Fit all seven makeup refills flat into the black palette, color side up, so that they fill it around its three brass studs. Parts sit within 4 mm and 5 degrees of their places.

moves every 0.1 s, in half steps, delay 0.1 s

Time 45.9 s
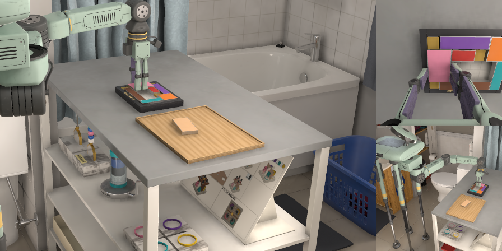C523 R463678748500600500548500412048e389625695

R500504500
hold
R500502500
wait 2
R500502500500500500510
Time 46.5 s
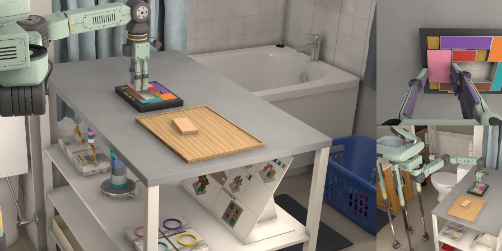C523 R463678748500600500548500412048e390625695

R500502500500500500507
hold
hold
R500490500
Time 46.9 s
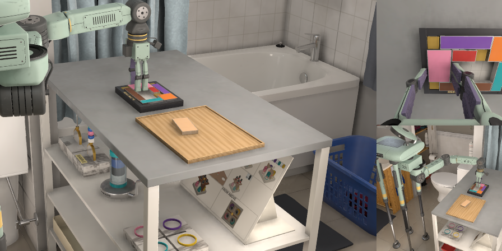C523 R463678748500600500548500412056e389625695

R500472500
R509462487500494500505
R521470465500480500500
R536482437500466500500
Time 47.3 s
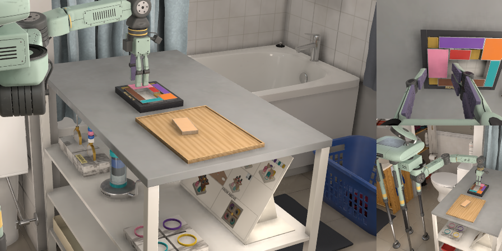C523 R464673745500600500552500415061e390622695

R549486413500452500500
R556488398500446500500
R560490393498442499500
R558494393498442499500e516488499
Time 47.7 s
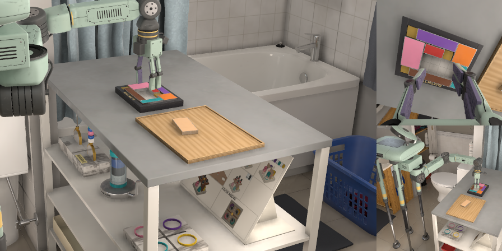C523 R475670725500600501579500439061e390619694

R559494395498442501500e527488500
R558496393498442501500
R559498395500442500500
R559500395500442500500
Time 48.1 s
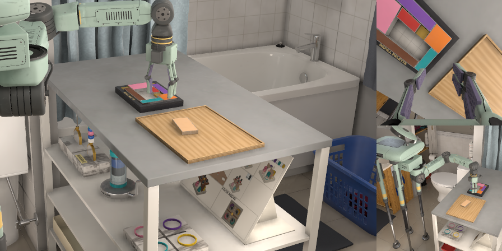C523 R487669704500600501597500476061e397615694

R559502395498442499500
R558504398498444499500
R553504403498448501500
R545504418500456500500
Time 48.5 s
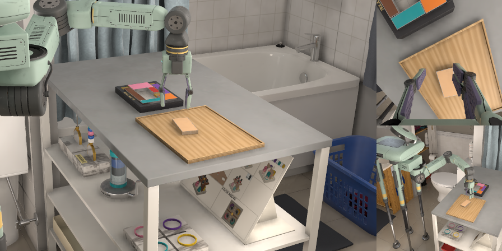C523 R498670683500600500599500514061e409610693

R534508438499464498500
R522512460499476498500
R510514483
R503512495
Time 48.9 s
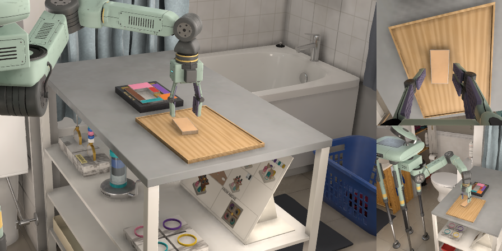C523 R503672673500600501595500532061e415608691

hold
hold
R501500502
hold
R501510502
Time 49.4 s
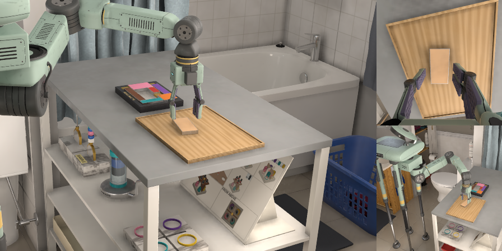C523 R503673673500600500595500532061e415609692

R501526502498500501500
R501536502
R500530500
R500516500
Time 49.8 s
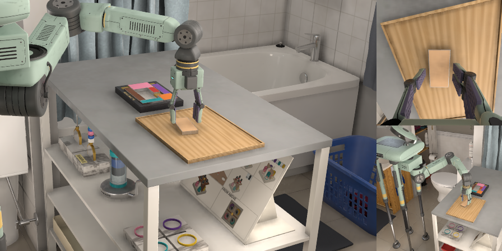C523 R503678674500600499595500532061e415612692

R500506500
hold
R500500500501500502484
hold
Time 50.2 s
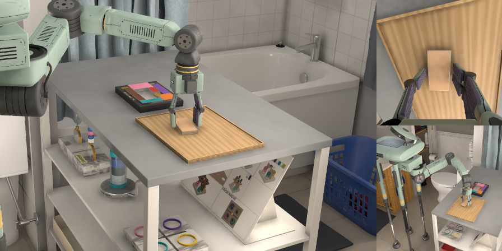C523 R503680674500600499595500532061e415612693

hold
hold
hold
hold
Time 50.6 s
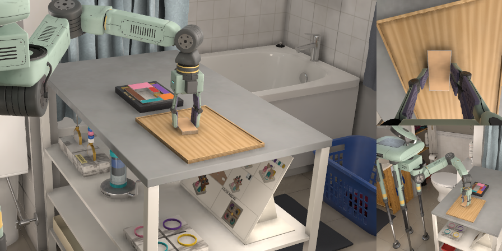C523 R503680674499600500595501532049e416612692

R500496500499500498495
R500480500
R497464503e495490497
R488464522e483490499
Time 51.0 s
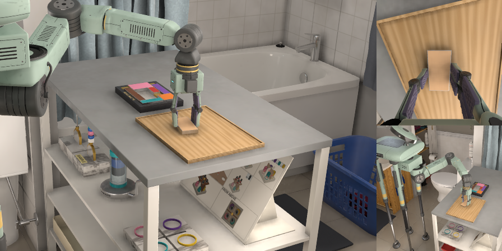C523 R503677674500600499595500532049e415611692

R476472545500496500500e470498503
R461480572500494500500e453498503
R452484587500492500500e447500503
R446488595501492502500
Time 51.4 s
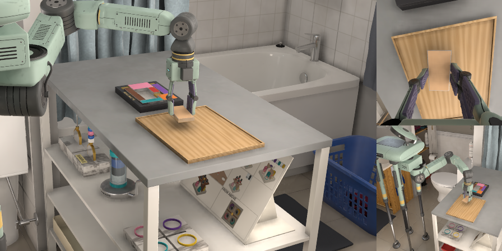C523 R498672684500600499594500534049e406610693

R445490597501492502500
R445494597502492499500
R447496597502490499500
R446500595502490499500
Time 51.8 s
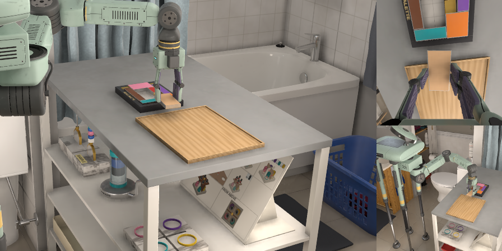C523 R487670704500600499592500540049e396611693

R446500595500492500500
R450504592500492500500
R454504584501492502500
R465508565502494501500
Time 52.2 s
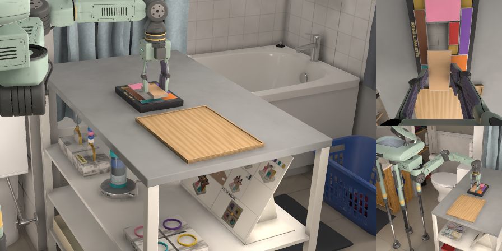C523 R476670723500600499589500545049e391613693

R474508547
R486512525502498499500
R496512507
hold
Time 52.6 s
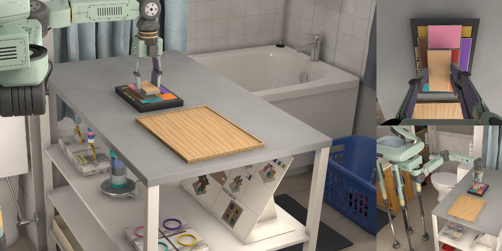C523 R472672732500600500588500548049e390614693

R502502499
hold
hold
R499508498
R499516498
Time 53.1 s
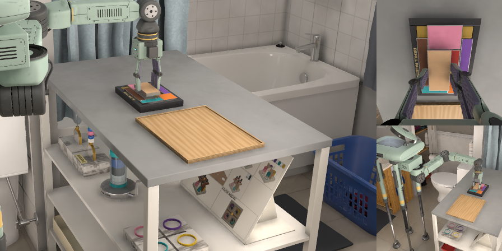C523 R472673732500600500588500548049e390615693

R499518498
R500514500
R500510500
R500506500
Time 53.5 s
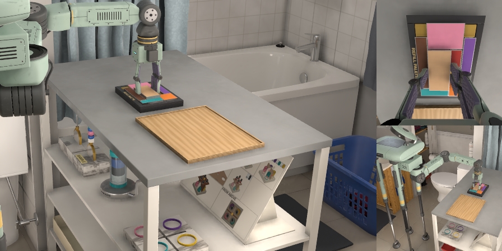C523 R472676732500600500588500548049e390616694

R500502500
hold
hold
R500500500500500500510
R500500500500500500507
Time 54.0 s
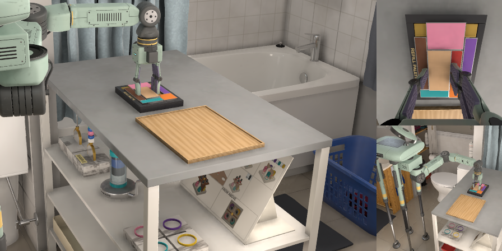C523 R472677732500600500588500548049e390616694

hold
hold
R500488500
R500464500
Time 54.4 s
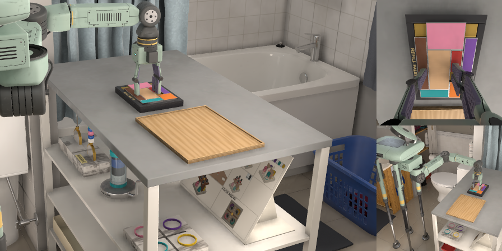C523 R472677732500600500588500548056e390616694

R500436500500500500540
R500416500500500500540
R500410500500500500540e512468492
R500412500500500500540e514468492
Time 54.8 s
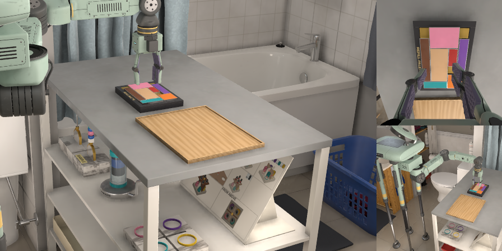C523 R472663732500600500588500548063e391609692

R500424500498500501540
R500436500500500500540
R502456499500500500536
R500474500
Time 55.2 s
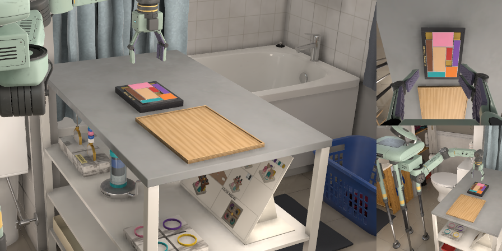C523 R472648732500600500588500548097e393604690

R500488500
hold
hold
hold
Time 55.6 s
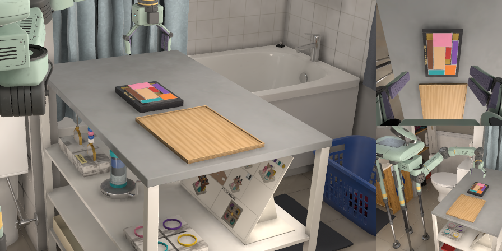C523 R472646732500600500588500548120e394603690

hold
hold
hold
hold
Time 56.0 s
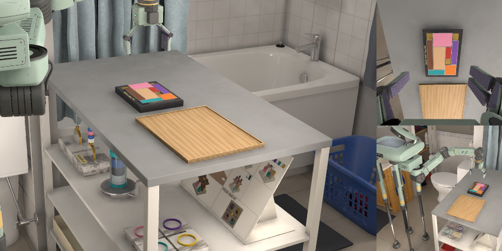C523 R472646732500600500588500548120e394603690

hold
hold
hold
hold
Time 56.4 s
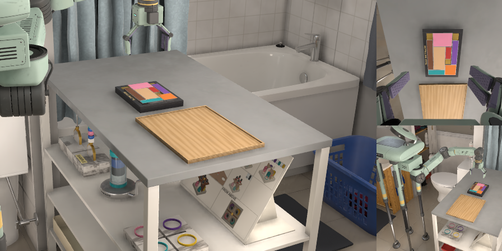C523 R472646732500600500588500548120e394603690

done
